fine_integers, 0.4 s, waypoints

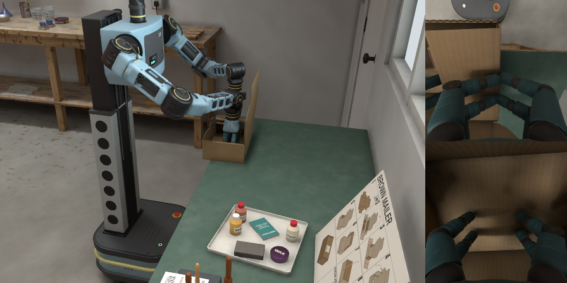R 449 -21 777, 0 0 -100, 1 100 0, 65, tips 18 -41 131, 19 40 131, -19 43 131, -19 -41 131. L 428 133 844, 1 0 -100, -3 100 0, 0, tips 19 12 119, 19 -1 113, -19 -5 115, -19 7 116. Base. Camera 768 -1582 1619, -22 86 -46, 97 25 1
44860,-2059,77661,-91,-31415,-42,6451,1843,-4119,13060,1857,3953,13078,-1857,4315,13068,-1857,-4073,13051,42773,13280,84390,-496,31289,-56,0,1883,1165,11900,1857,-99,11324,-1857,-464,11510,-1857,669,11629,0,0,0

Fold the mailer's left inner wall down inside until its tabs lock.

44814,-2188,76943,-91,-31397,1,7185,1847,-4351,13104,1857,4440,13146,-1857,4300,13085,-1857,-4385,13072,42764,13360,83287,-473,31258,-45,5812,1868,3617,11889,1857,-4344,11896,-1857,-5090,11720,-1857,3840,11886,-2,-20,-9
